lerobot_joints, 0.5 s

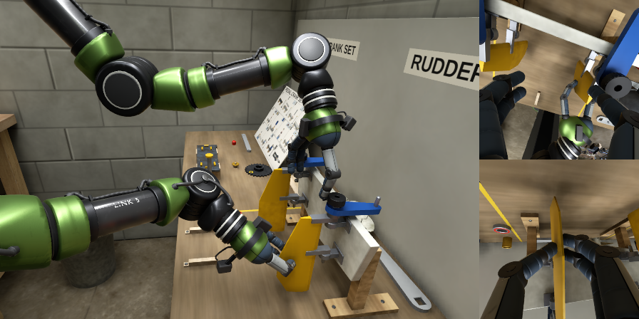R joints -38 12 66 -61 -70 -28, 607 28 107, 72 18 -67, -24 97 1, 2, tips 0 -10 145, 12 10 146, -12 8 147. L joints -7 32 73 35 -91 116, 661 97 253, -2 5 -100, 24 -97 -5, 85, tips 0 49 145, 12 -53 146, -12 -53 147. Torso joints 777. Base. Camera 440 -391 539, 14 89 -43, 99 -14 3
{"right_j1.pos": -38.4, "right_j2.pos": 12.3, "right_j3.pos": 66.3, "right_j4.pos": -60.9, "right_j5.pos": -69.5, "right_j6.pos": -28.3, "right_grip.pos": 1, "right_thumb_x.pos": 0.0, "right_thumb_y.pos": -9.6, "right_thumb_z.pos": 145.4, "right_index_x.pos": 11.5, "right_index_y.pos": 9.9, "right_index_z.pos": 146.4, "right_middle_x.pos": -11.5, "right_middle_y.pos": 8.1, "right_middle_z.pos": 146.9, "left_j1.pos": -6.5, "left_j2.pos": 32.3, "left_j3.pos": 73.4, "left_j4.pos": 34.8, "left_j5.pos": -91.2, "left_j6.pos": 115.7, "left_grip.pos": 68, "left_thumb_x.pos": 0.0, "left_thumb_y.pos": 49.5, "left_thumb_z.pos": 145.5, "left_index_x.pos": 11.5, "left_index_y.pos": -53.0, "left_index_z.pos": 146.5, "left_middle_x.pos": -11.5, "left_middle_y.pos": -52.7, "left_middle_z.pos": 146.5, "t1.pos": 777.3, "forward.pos": 0.0, "left.pos": 0.0, "turn_left.pos": 0.0}

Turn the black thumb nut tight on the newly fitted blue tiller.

{"right_j1.pos": -38.6, "right_j2.pos": 11.9, "right_j3.pos": 67.0, "right_j4.pos": -60.9, "right_j5.pos": -69.8, "right_j6.pos": -28.6, "right_grip.pos": 0, "right_thumb_x.pos": 0.0, "right_thumb_y.pos": 4.9, "right_thumb_z.pos": 138.4, "right_index_x.pos": 11.5, "right_index_y.pos": -2.9, "right_index_z.pos": 140.7, "right_middle_x.pos": -11.5, "right_middle_y.pos": -4.5, "right_middle_z.pos": 141.1, "left_j1.pos": -7.7, "left_j2.pos": 37.1, "left_j3.pos": 65.5, "left_j4.pos": 34.0, "left_j5.pos": -87.0, "left_j6.pos": 115.6, "left_grip.pos": 71, "left_thumb_x.pos": 0.0, "left_thumb_y.pos": 53.7, "left_thumb_z.pos": 145.9, "left_index_x.pos": 11.5, "left_index_y.pos": -53.3, "left_index_z.pos": 146.5, "left_middle_x.pos": -11.5, "left_middle_y.pos": -53.0, "left_middle_z.pos": 146.5, "t1.pos": 777.3, "forward.pos": 0.4, "left.pos": 0.3, "turn_left.pos": 0.0}
